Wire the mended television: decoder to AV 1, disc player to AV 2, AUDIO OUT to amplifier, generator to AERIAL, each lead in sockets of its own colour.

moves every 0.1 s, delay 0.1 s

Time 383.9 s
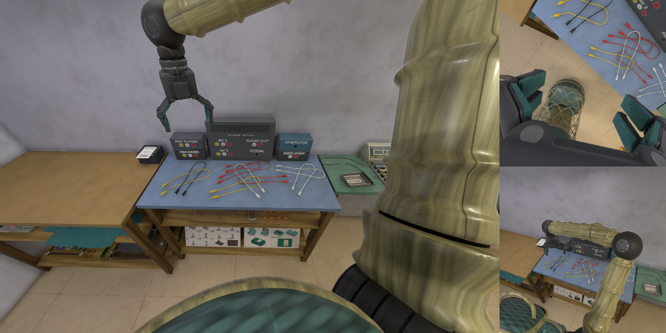C541 R452556368500600500591500542112e565472336 E475541

hold
B502500504
B506500516
B512500532
R496501501 B518501546
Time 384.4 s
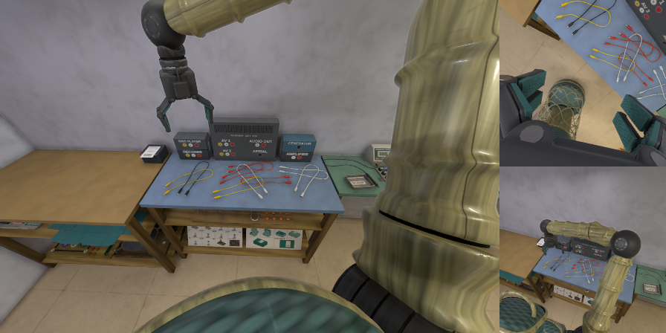C541 R452556368499600500591501542112e564472337 E475541

B522501557
B525502565
R499500499 B527502570
B528502571
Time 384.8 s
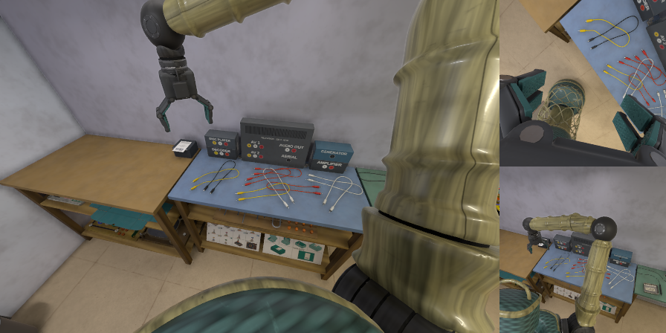C541 R451556368499600500591501542112e568472333 E475541

B527502567
B525501561
B520501550
B515501538
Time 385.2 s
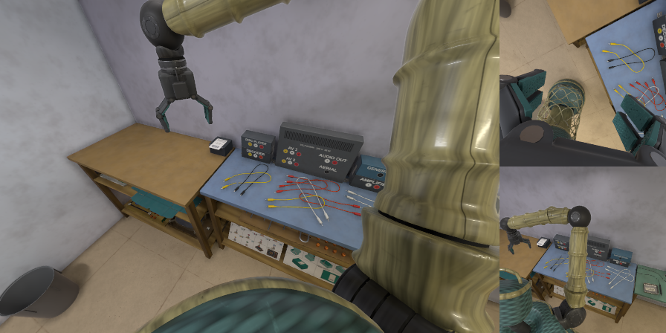C541 R451556368500600500591500542112e565472336 E475541

R502499498 B509500523
R502499499 B504500507
R503499499 B502500493
B503500482
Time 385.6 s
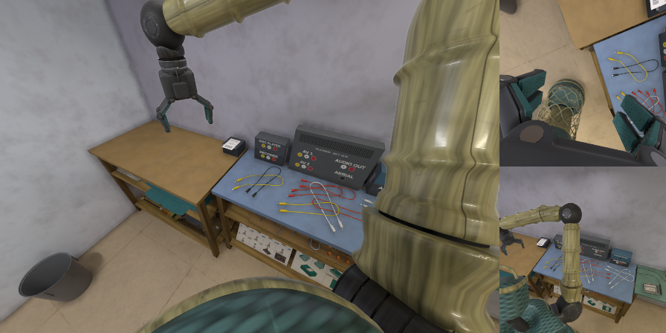C541 R452556368500600500591500542112e565472336 E475541

B505500471
R500500501 B507500461
B509500452
R502499500 B511500444
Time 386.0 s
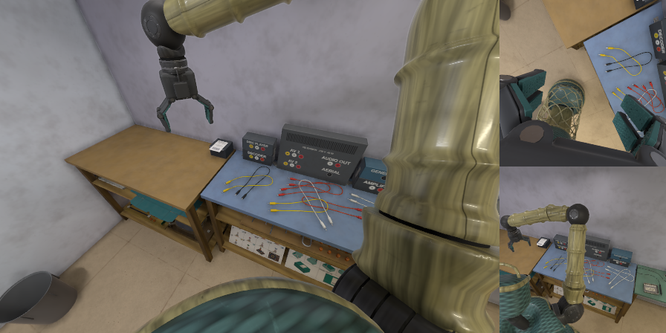C541 R452556368500600500591500542112e563472337 E475541

B513499436
B514499430
R501500500 B514499426
B515499422
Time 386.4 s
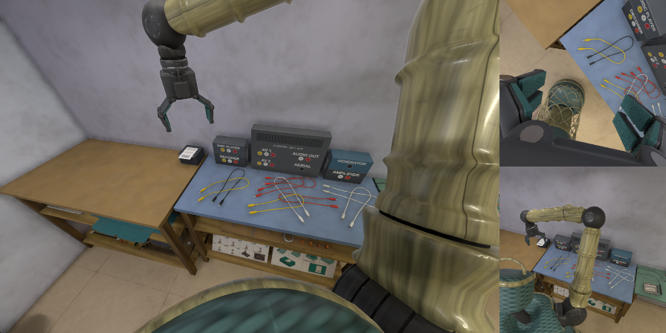C541 R452556369500600500591500542112e565472336 E475541

B516499420
B516499419
B516499420
B516499422
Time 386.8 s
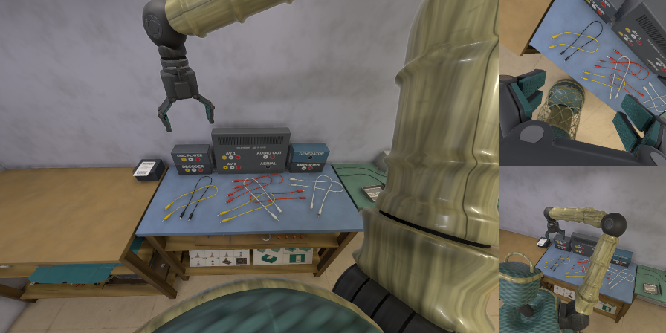C541 R452556369500600500591500542112e562472337 E475541

B515499425
B514499430
B513499437
B511499445
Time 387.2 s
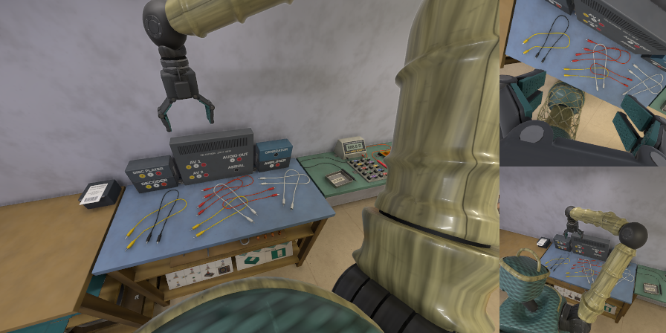C541 R452556369499600500591501542112e565472336 E475541

R499500499 B509499453
B508500462
R499500499 B506500473
R498500500 B503500482
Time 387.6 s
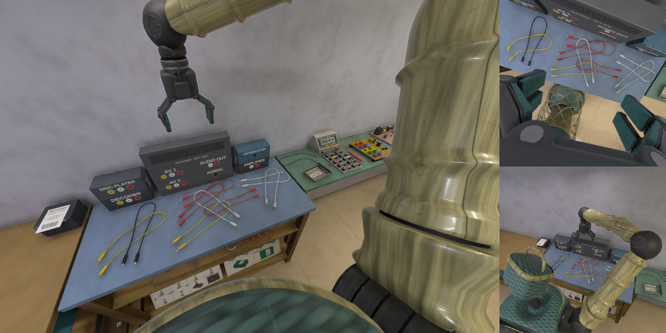C541 R452556368499600500591501542112e565472336 E475541

R497500499
R498499498
hold
hold
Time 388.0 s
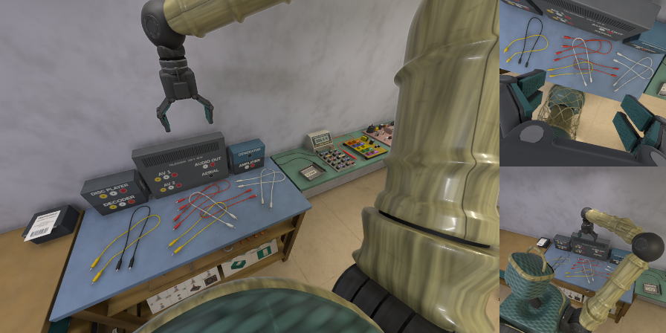C541 R452556368499600500591500542112e565472336 E475541

hold
hold
hold
hold
hold
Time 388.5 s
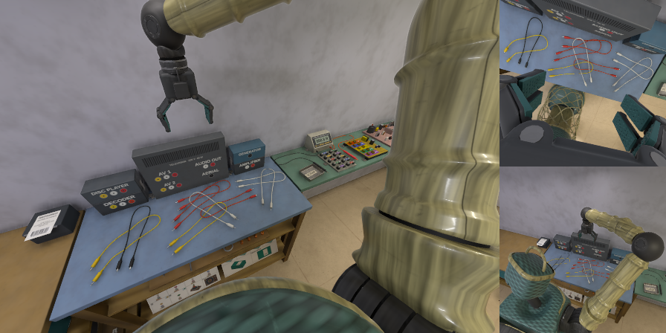C541 R452556368500600500591500542112e565472336 E475541

E502500
E519504
E547509
E576515
E588517
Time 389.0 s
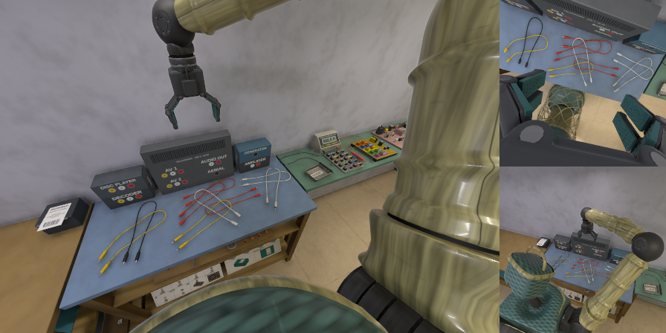C542 R467556373500600500595500532112e576472329 E482542

E577515
E549510
hold
hold
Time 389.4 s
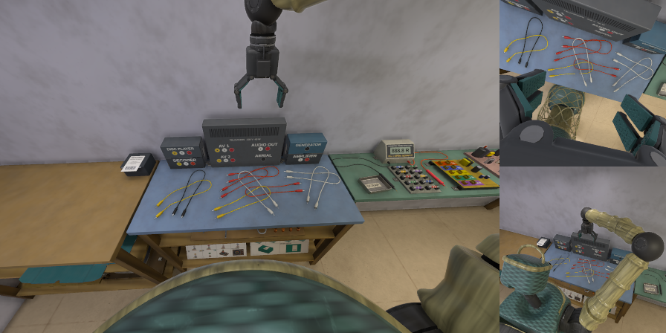C545 R511554377500600500600500502112e602471302 E499546

hold
hold
hold
hold
R500510503500496500460
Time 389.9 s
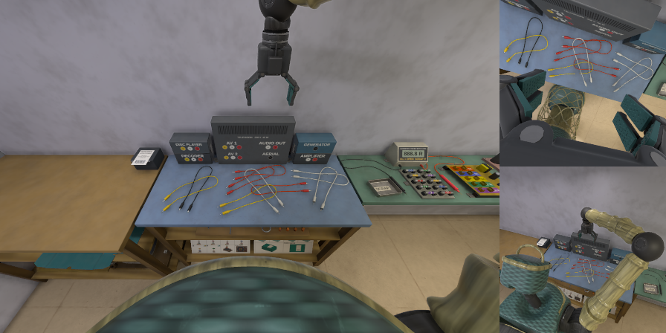C546 R514554377500600500600500500112e603471300 E500546

R501521507500491500460
R503536512500486500460e506518522
R504547516500481500460e507525529
R504555518500478500460e506529532
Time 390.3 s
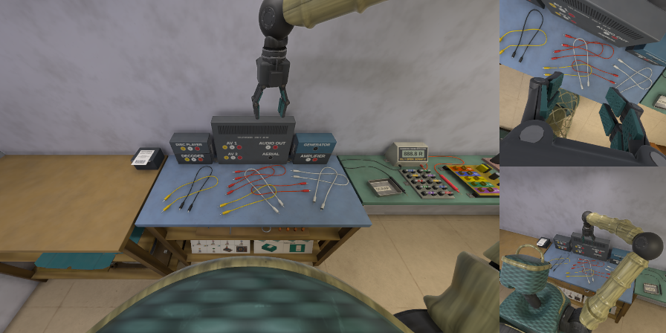C546 R515569381500600500598500520072e605478309 E500546

R504557518500477500460e505531533
R504557518500476500460e505532532
R504556518501476500500e504533531
R504555517501478500470e502532528
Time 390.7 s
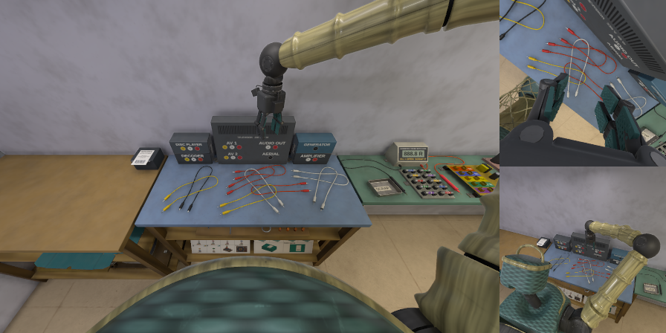C546 R516593389500600500585500553033e606491323 E500546

R504550516501480500500e501530525
R502537512500485500500
R501523508500490500500
R500510503501495500500
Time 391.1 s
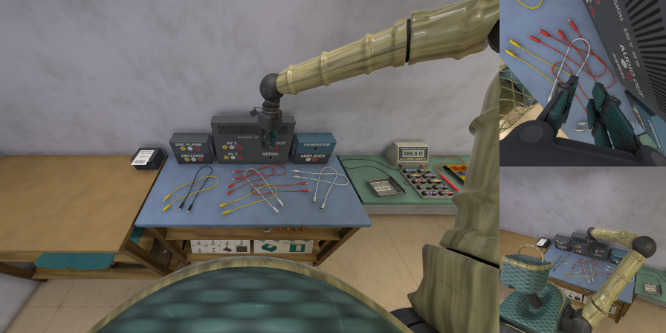C546 R518610395500600499570500571026e606501332 E500546

R500503500
hold
hold
R508506501500497501500
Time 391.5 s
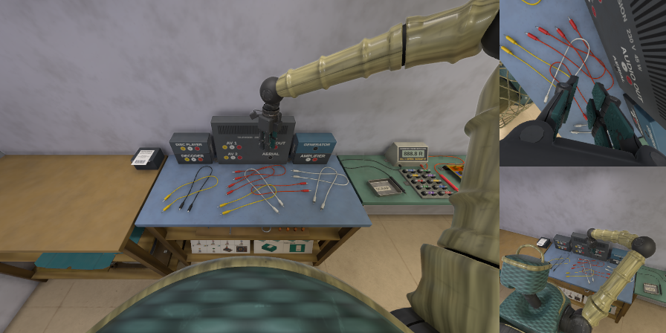C546 R518611395500600500570500572026e606502332 E500546

R517515501501494501500
R530525501501490502500e527519497
R539532502501487502500e536525495
R545538501502485502500e539529493
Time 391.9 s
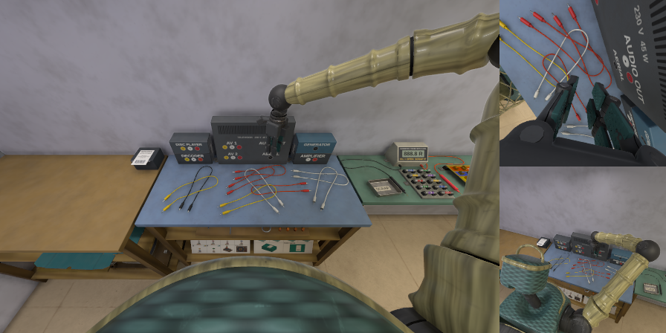C546 R530621396498600501559500581026e617509331 E500546

R546540501502484502500e539530491
R546540501501484502500e538532490
R546539502501484503500e536532488
R544538502501485503500e532530488
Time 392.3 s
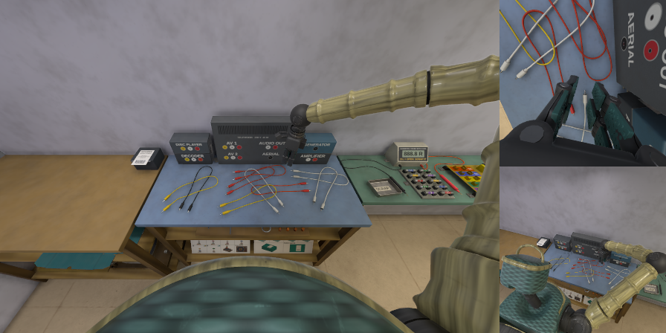C546 R550638396493600502538501593026e633523326 E500546

R540534501501487502500e528527488
R530525501501490501500e520521491
R519516500501493500500
R508507500
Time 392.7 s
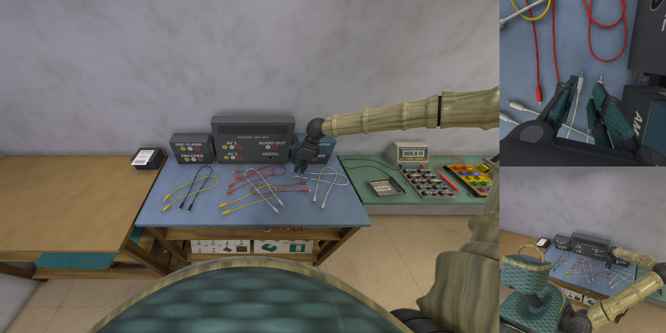C546 R563650397491600502523500597026e642532322 E500546

R502502500500499500500
hold
hold
hold
hold
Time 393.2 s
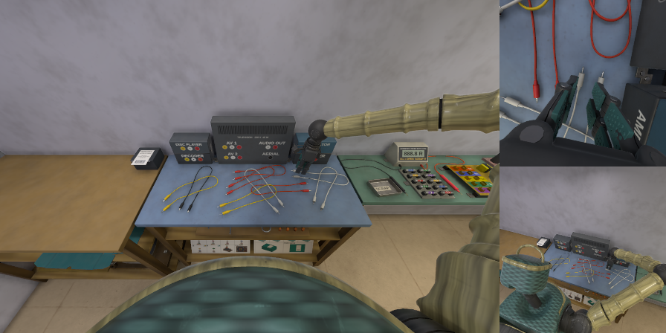C546 R564650397491600502522500598026e643532322 E500546

R499499499
R498499499
hold
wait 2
R504509498500497500500
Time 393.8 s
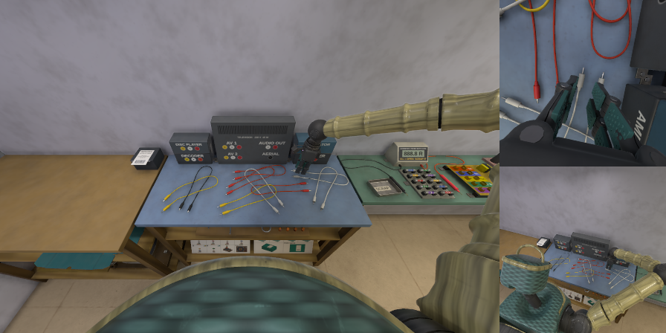C546 R564650397491600502522500598026e643532322 E500546

R508518495500494500500
R508522495500494500500
R505520497500496500500e503512502
R501517498
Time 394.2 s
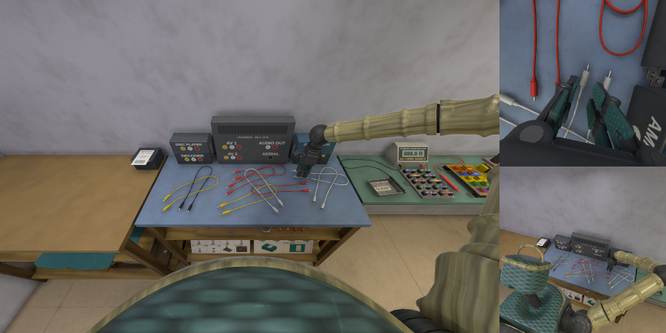C546 R566657395490600501515500599026e644537323 E500546

R500514499
R499507500
hold
hold
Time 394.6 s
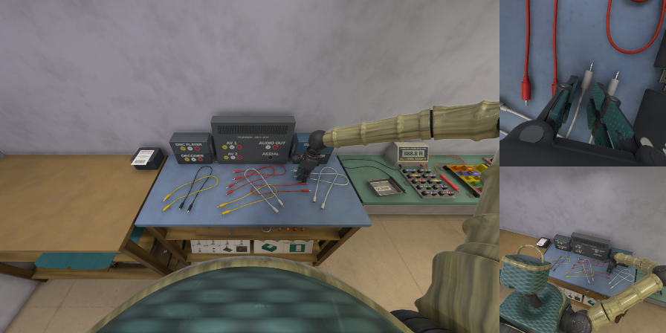C546 R567662395491600501514500599027e643538324 E500546

R500502500
R500502500500500500474
hold
hold
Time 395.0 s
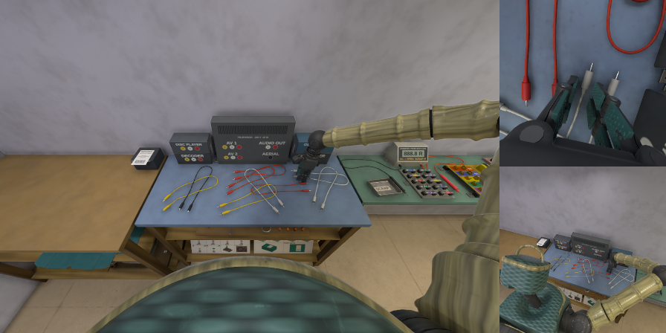C546 R567662395491600501514500599013e643538324 E500546

R500501500
R500499500
R500488500
R501476500500503500500
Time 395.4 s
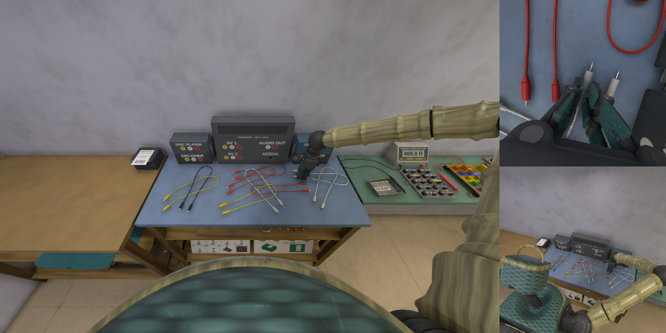C546 R567660395491600501514500599011e643537323 E500546

R505471499500516500500e508487486
R509475498500529501500e511488483
R513480498500537501500e508485484
R515484498500540500500e505483486
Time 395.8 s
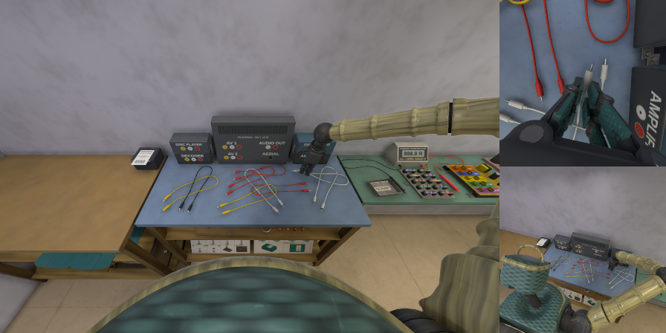C546 R571650395491599505549500587011e647531317 E500546

R514488498500541499500e502484489
R514491498500541500500e501485490
R515496498500541500500e500487492
R515499499500541500500e498489496
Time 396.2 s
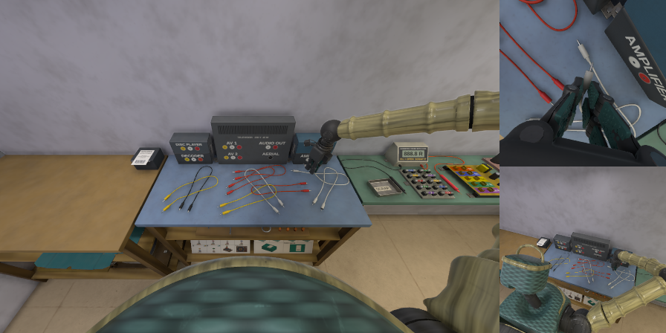C546 R577646394495599510590500543011e648525312 E500546

R513506503500537499500e494492503
R510511508500530499500e491497509
R506517512500518499500
R503517513
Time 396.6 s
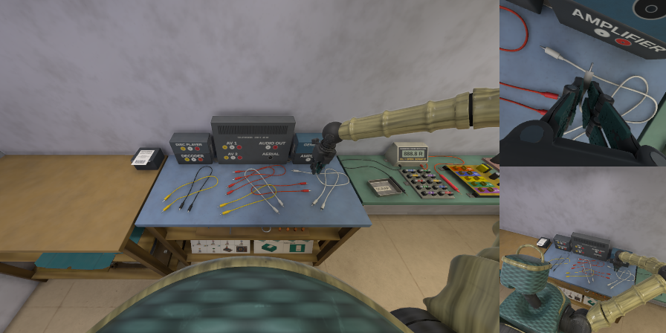C546 R582650396500599511600500503011e646523314 E500546

R500510508
R499503503
hold
hold
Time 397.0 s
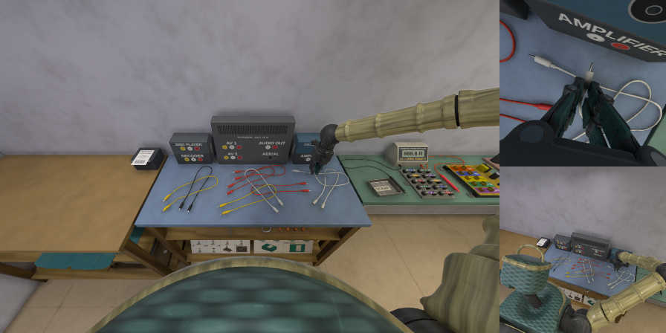C546 R582653399500599511600499501011e643525318 E500546

hold
R497500507
R495500514
R495501517
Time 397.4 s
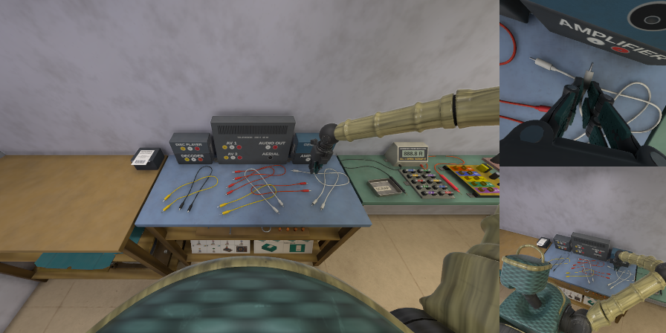C546 R581653401500599511600500501011e642525319 E500546

R497501515
R499500511501501501500e499505504
R499499509e501505502
R499500507501500500500
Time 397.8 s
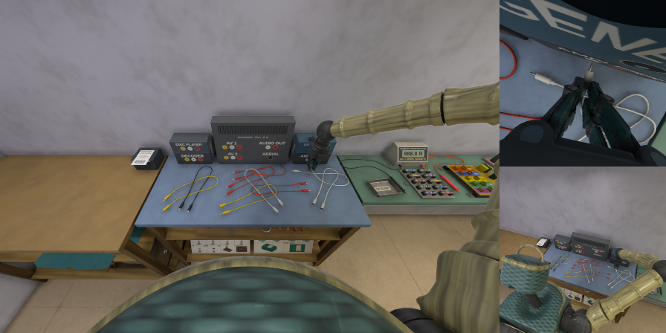C546 R580654407500599511600500500011e639527323 E500546

R500500506
R500499504
R500499502501500500500
hold
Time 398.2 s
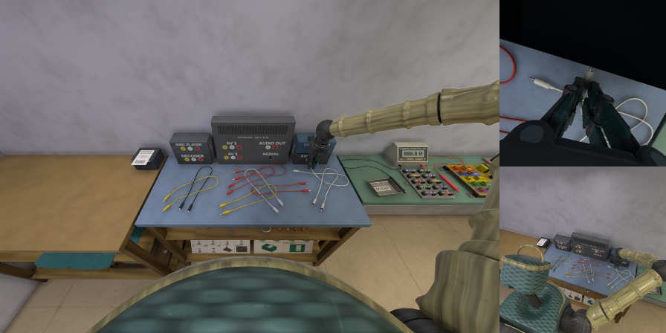C546 R580654409500599512600500500011e639527324 E500546

hold
R499499503501500500500
R499499505502500500500
hold
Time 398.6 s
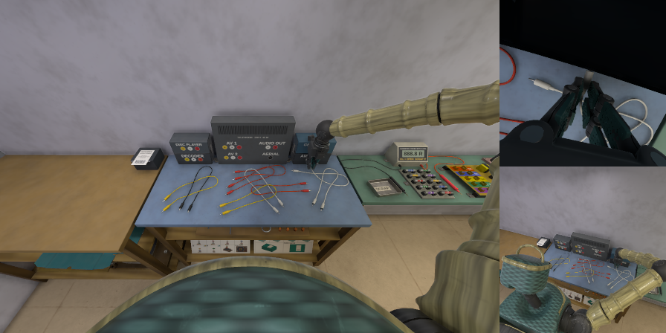C546 R580654410500599512600500500011e639527324 E500546

R500498503
hold
hold
R500499506
R500499510
